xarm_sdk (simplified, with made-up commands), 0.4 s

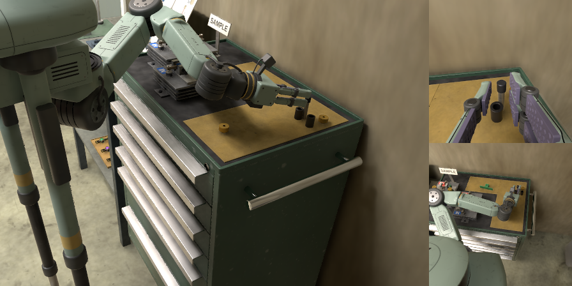R 685 -288 76, 89 -35 -28, -36 -93 0, 25. Base. Camera -111 -817 545, 57 60 -56, 74 -67 5
arm.set_servo_cartesian([685.2, -288.1, 75.6, 179.5, -73.7, -20.8])
arm.set_gripper_position(177)
base.move(0.0, 0.0, 0.0)

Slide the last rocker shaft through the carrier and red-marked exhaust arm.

arm.set_servo_cartesian([686.9, -292.2, 75.0, 180.6, -75.0, -20.9])
base.move(-0.1, 0.1, 0.0)
